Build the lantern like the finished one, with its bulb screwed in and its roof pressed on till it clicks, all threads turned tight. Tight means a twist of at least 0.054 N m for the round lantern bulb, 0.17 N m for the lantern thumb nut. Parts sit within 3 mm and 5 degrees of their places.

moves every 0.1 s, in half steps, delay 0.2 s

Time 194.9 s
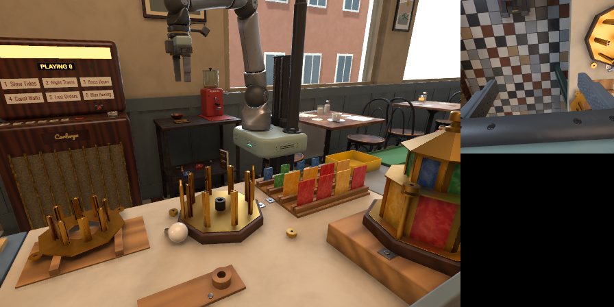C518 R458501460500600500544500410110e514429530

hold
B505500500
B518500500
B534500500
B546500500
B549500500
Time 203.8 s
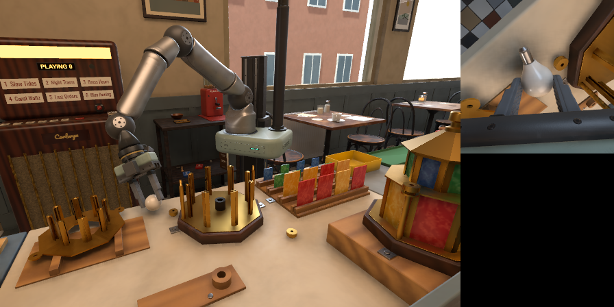C518 R443580397539585465591458502042e453469475

hold
R501504498
R500508500
R500506500
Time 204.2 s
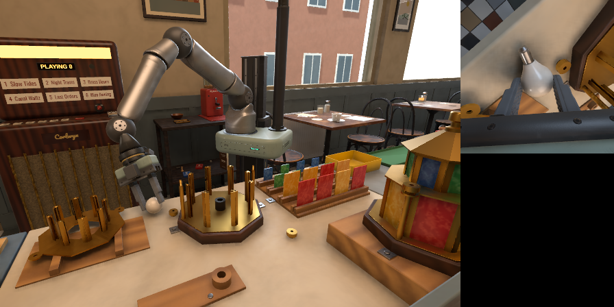C518 R443581397540585465591458502042e453469475

hold
hold
R500500500500500500512
hold
hold
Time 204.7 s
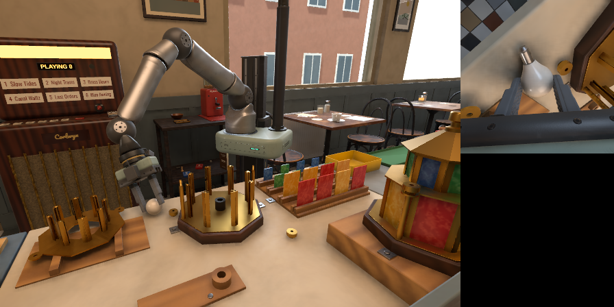C518 R443582397540585465591458502042e452470474

hold
R500502500505498504500
R499502502514496509500
R501504503524492517500
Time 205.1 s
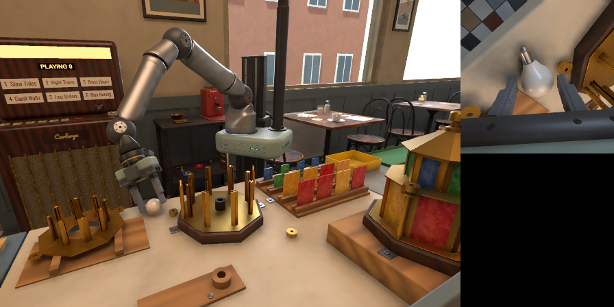C518 R443582397539585466591459502054e452470474

R501506504534486525500
R501506504541484528500
R501506504544484526500
R499506504544484526500
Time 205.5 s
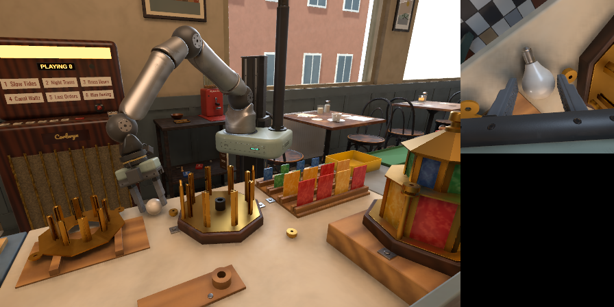C518 R443583397528595487596472502054e462470467

R498504506544484526500
R500504506544484524500
R501504504545484523500
R501504504540486519500
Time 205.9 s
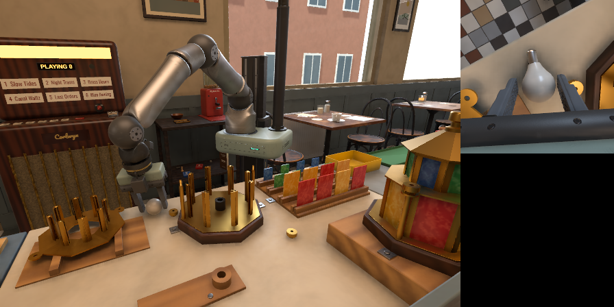C518 R443584398508597522599490508054e475478454

R501502504533490514500
R499500504522494510500
hold
hold
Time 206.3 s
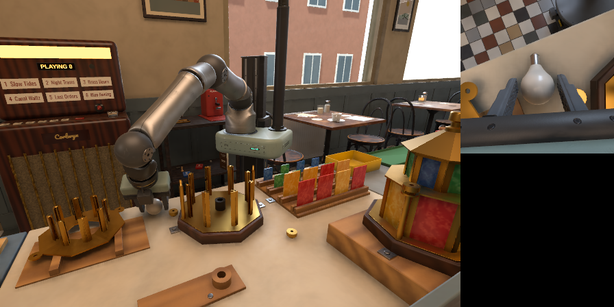C518 R443584399493588548599499515054e483493445

hold
hold
R500500500500500500486
hold
hold
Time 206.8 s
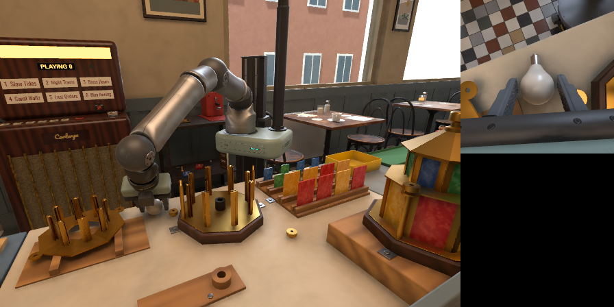C518 R443584399492587549599500516054e483496444

hold
R500490500
R500470500
R500442500
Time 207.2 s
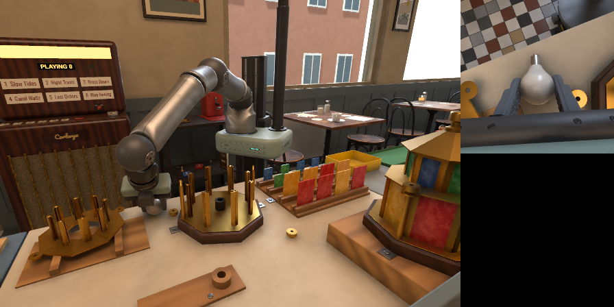C518 R443584399492587549599500516043e483496444

R501412498
R509402499
R520408499
R526428499501496496500
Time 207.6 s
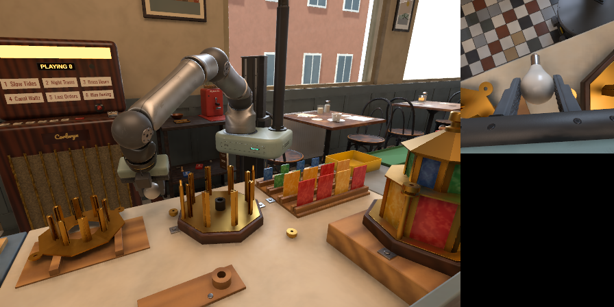C518 R443569399492587549599500516043e484488447

R525454496498492489500
R527472495493484478500
R536474494487474466500
R545474493482466455500
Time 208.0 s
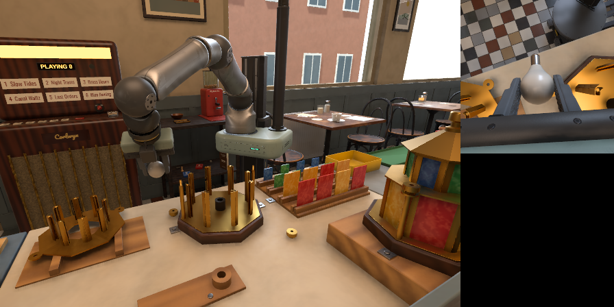C518 R448555399495588547598495521043e487479450

R548478492479464452500e484464528
R550482490476462453500
R553484489471462456500
R550486490469462457500
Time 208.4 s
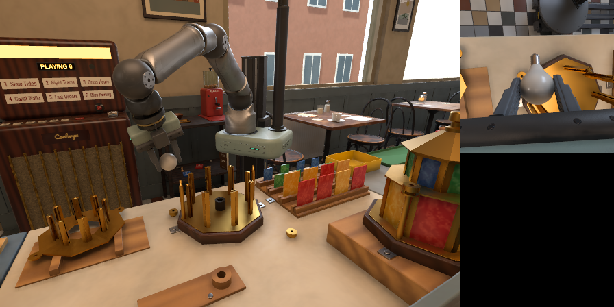C518 R459550397514592536583469547043e484471455

R552486491466462458500
R552486491466462460500
R552486491462462463500
R550490490460462464500
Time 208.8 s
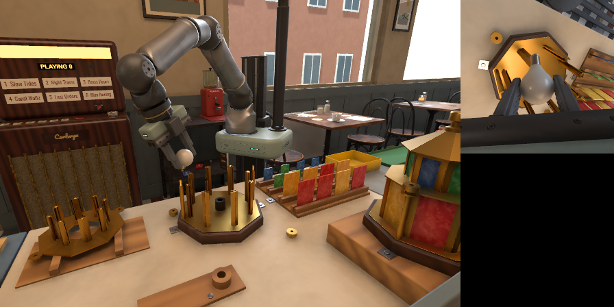C518 R470547395536591521552462577043e478464462

R550492490457464465500
R546496491456468467500
R541502491459472472500
R534508495469478480500
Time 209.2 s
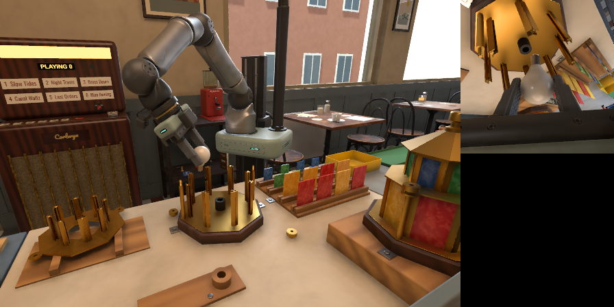C518 R482545393555583506519480596043e472461468

R527514497483488489500
R522532497491494495500
R522560497
R518570498
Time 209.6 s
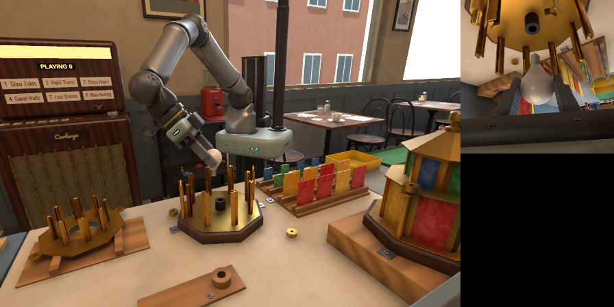C518 R489547392565576499504499600043e467461471

R509558499
R500536500e500514487
hold
hold
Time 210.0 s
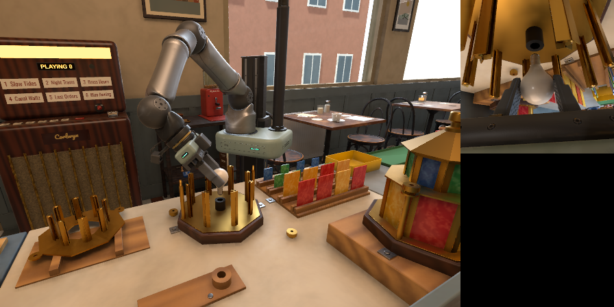C518 R492561391566575499503499600043e465467467

hold
R500500500
R500502500501500498500
R499506502499500496500
R499510502
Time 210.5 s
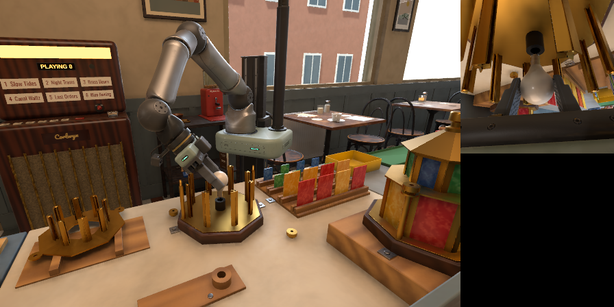C518 R492561391566576499503499600043e466467467

R500510500
R502510501
R500510500
R500510500
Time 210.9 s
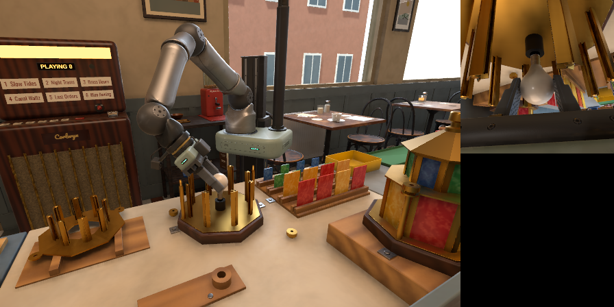C518 R492563392567574498503499600043e464469466

R500512500
R500508500
R500500500
hold
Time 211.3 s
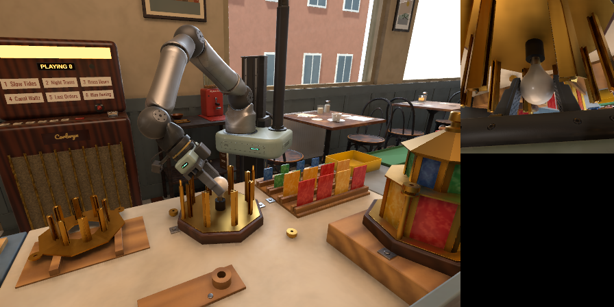C518 R492566392567574499503499600043e464470465

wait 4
R500500500500500500511
hold
hold
R500500500495496507500
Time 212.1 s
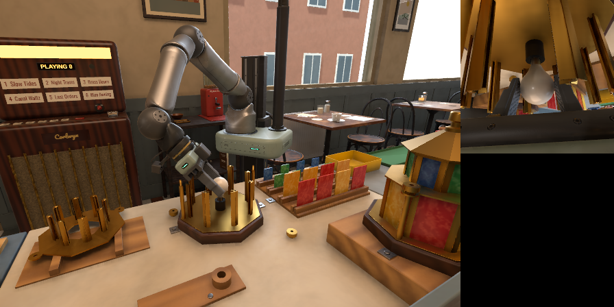C518 R492566392567574499503499600054e464470465

R500500500489486517500
R498502499483476530500
R498504499479466539500
R496502501479460546500
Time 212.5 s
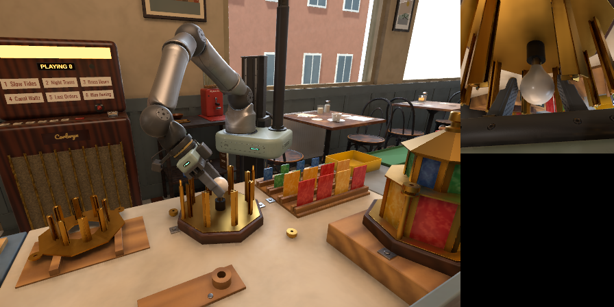C518 R492566392562578499498503600054e466468466

R496500501482458549500
R496500501487458548500
R496500499489456547500
R496500501494460540500
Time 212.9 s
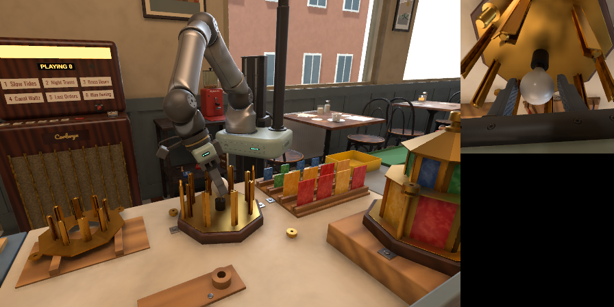C518 R491566392534594500467512594054e477460466

R496498499497468533500
R498500499499480521500
R500500500501492509500
hold
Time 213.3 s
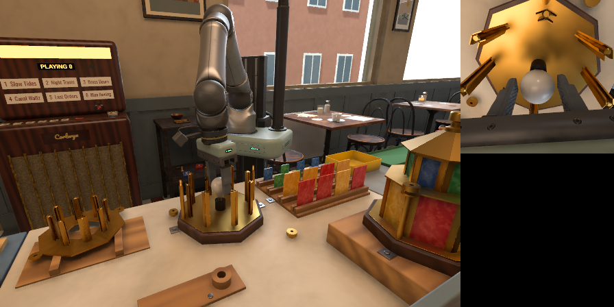C518 R490566392504600500438503578054e490456466

hold
R502500501500500500486
hold
hold
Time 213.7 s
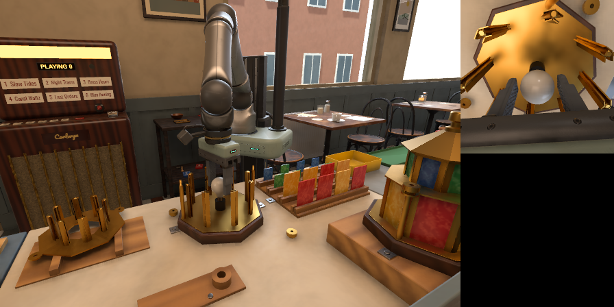C518 R490566391500600500435500576054e491456465

hold
hold
R500502500500518500500
R500502500500542500500
R500502500500570500500
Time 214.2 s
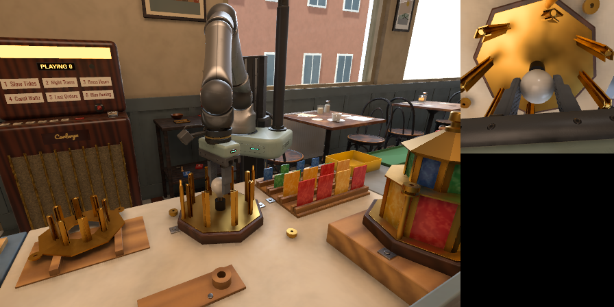C518 R490566392500600500435500576043e492455466

R500502500500596500500
R500502500500610500500e543498494
R500502500500612500500
R500502500500612500500
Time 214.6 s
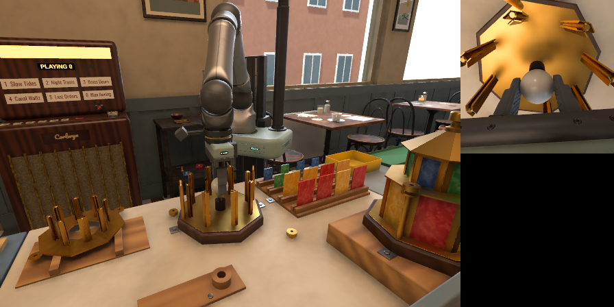C518 R490566392500600500481500598043e496455465

R500502500500612500500
R500502500501612503500
R500502500502612501500
R502502501500612500500
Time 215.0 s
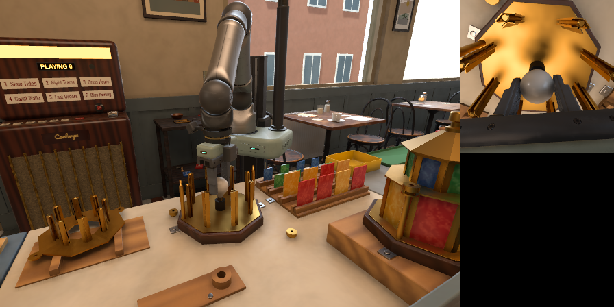C518 R490566392501600500562500578043e504455464

R502502501500614500500e543510494
R500502500500614500500
R502502501502612501500
R502502501500612500500
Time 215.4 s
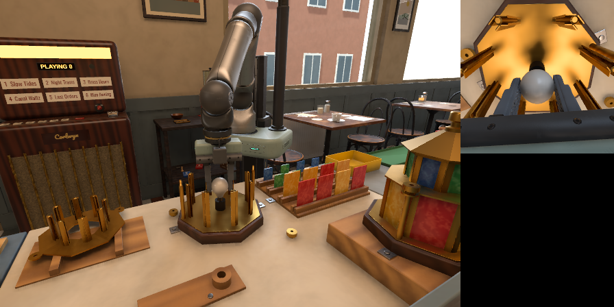C518 R490566392500600500600500503043e512457463

R502502501500612500500
R502502501502612501500
R502502501502612501500e541520491
R502502501500612500500
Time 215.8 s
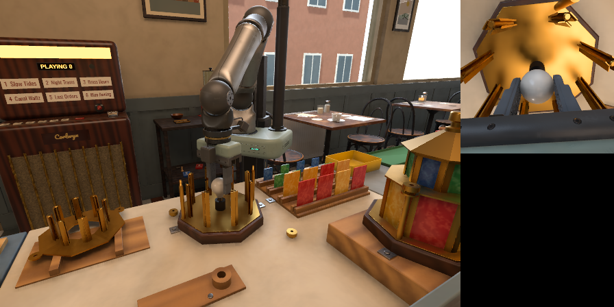C518 R490566392500600500567500426043e520459462

R502502501500612500500
R503502499500612500500
R503502499500612500500e539528491
R503502499500598500500
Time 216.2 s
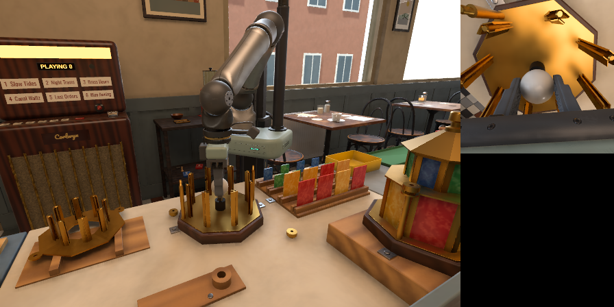C518 R490567392500600500487500401043e528463460

R503502499500578500500
R503502499500550500500
hold
hold
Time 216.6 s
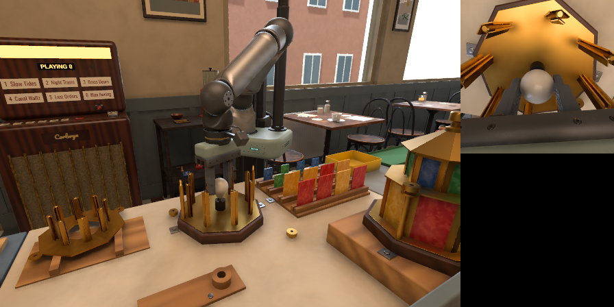C518 R490567392500600500424500435043e535468459

R503502499500500500511
hold
R500502500500498500500
R497500501500482500500
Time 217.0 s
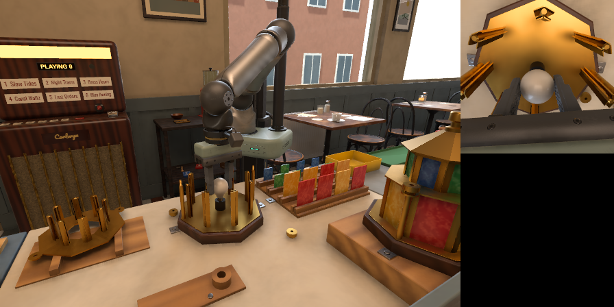C518 R490567392500600500418500443054e536468459

R498500499500456500500
R500500500500428500500
R500500500500404500500
R499500502500392500500e471480504
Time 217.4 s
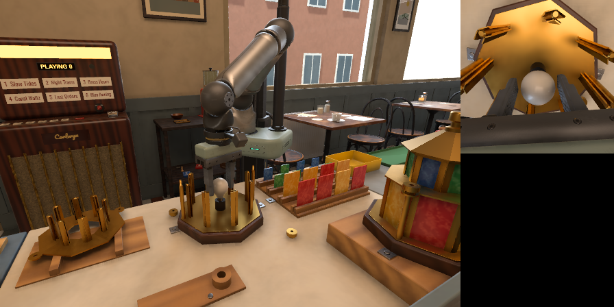C518 R490567392500600500428500431054e534467459

R498498499500388500500
R500500500500388500500
R500500500500388500500
R500500500500388500500
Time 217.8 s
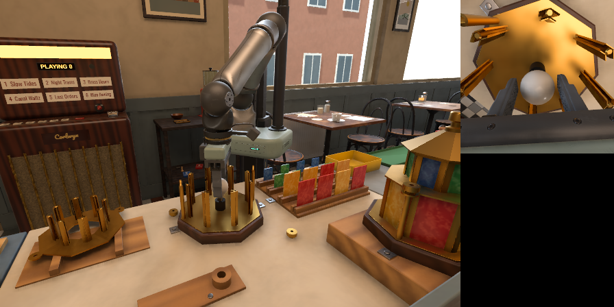C518 R490567392500600500499500400054e528463460

R500500500500386500500e466488505
R499500502500386500500
R500500500500388500500
R498500499500388500500
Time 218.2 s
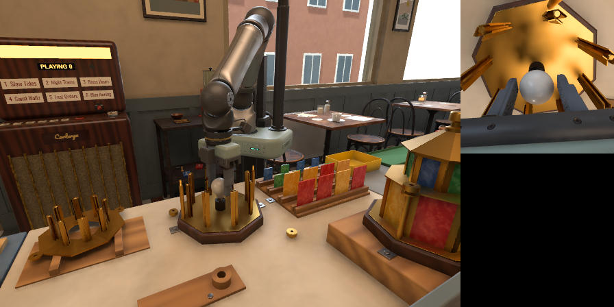C518 R490567392500600500575500434054e520459461

R500500500500388500500
R500498500500388500500
R500500500500388500500e469496504
R500500500500388500500
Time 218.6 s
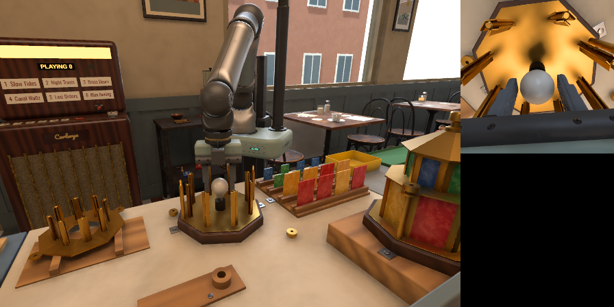C518 R490567392500600500599500515054e511456463

R502500501500388500500
R500500500500388500500
R500500500500388500500
R500500500500388500500
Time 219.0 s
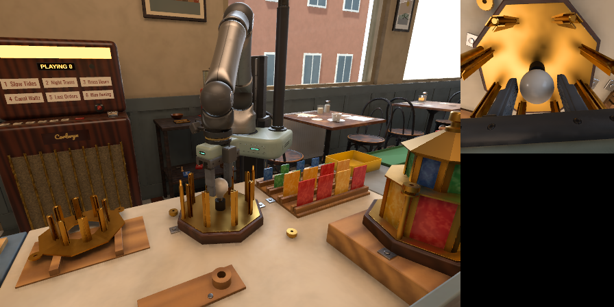C518 R490567392500600500553500585054e503455464

R499500502500388500500e470500502
R500500500500402500500
R500500500500422500500
R498500499500452500500
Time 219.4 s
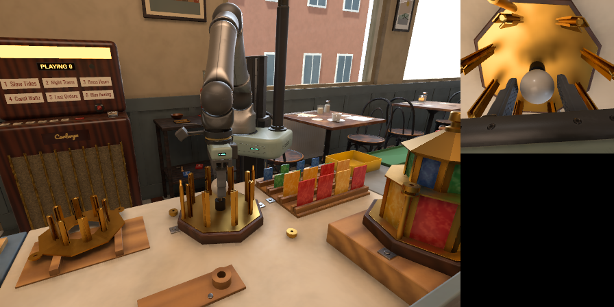C518 R490567392500600500470500595054e495455465

R500500500500480500500
hold
hold
R500500500500502500486
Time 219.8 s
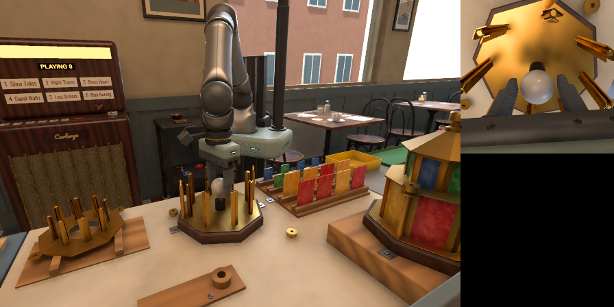C518 R490567392500600500435500576054e492456465

hold
hold
hold
hold
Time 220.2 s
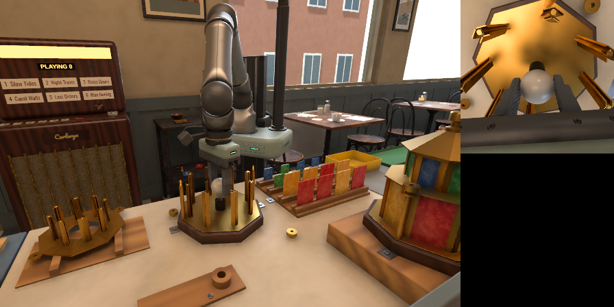C518 R490567392500600500436500576043e492456465

R500500500500516500500
R500500500500542500500
R500500500500570500500
R500500500500596500500
R500500500500608500500
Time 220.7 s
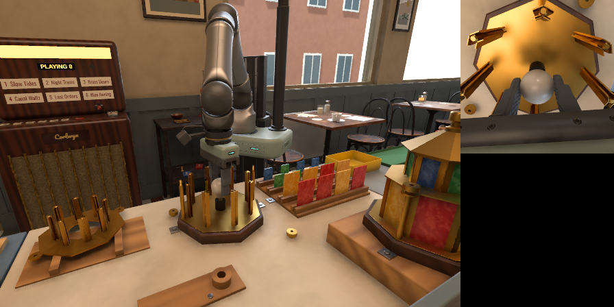C518 R490567392500600500448500585043e493455465

R500500500500612500500e543502494
R500500500500612500500
R500500500500612500500
R500500500500612500500
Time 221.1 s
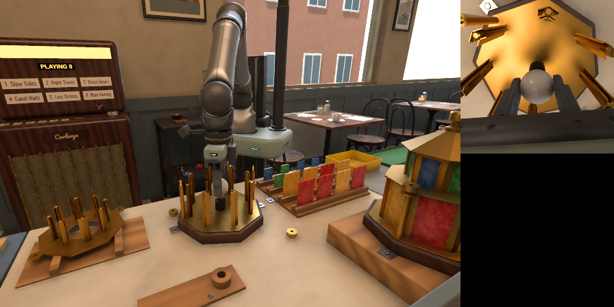C518 R490567392500600500524500597043e501455464

R500500500502612501500
R500500500502612501500
R502500501500612500500e543508494
R502500501500612500500
